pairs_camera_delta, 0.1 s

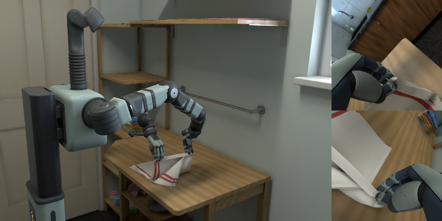R 117 212 1635, 8 99 12, -44 -7 90, 0, tips 14 37 103, 19 47 105, 3 45 104, -10 42 102. L -44 232 1534, 7 99 13, -62 -6 79, 0, tips 14 -38 101, 18 -51 105, 3 -48 104, -11 -45 103. Base. Camera 726, 1 -97 -25

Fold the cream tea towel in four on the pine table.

R: position x=-10 y=-10 z=+13 rotation rx=-1.3 ry=+0.2 rz=-0.9 thumb thumb_x=+1 thumb_y=+17 thumb_z=-8 index index_x=-2 index_y=-12 index_z=-5 middle middle_x=+0 middle_y=-4 middle_z=-2 ring ring_x=+0 ring_y=+0 ring_z=+0 | L: position x=-10 y=-10 z=+13 rotation rx=-1.3 ry=+0.2 rz=-0.9 thumb thumb_x=+1 thumb_y=-13 thumb_z=-6 index index_x=-1 index_y=+12 index_z=-4 middle middle_x=+1 middle_y=+4 middle_z=-2 ring ring_x=+0 ring_y=+1 ring_z=+0
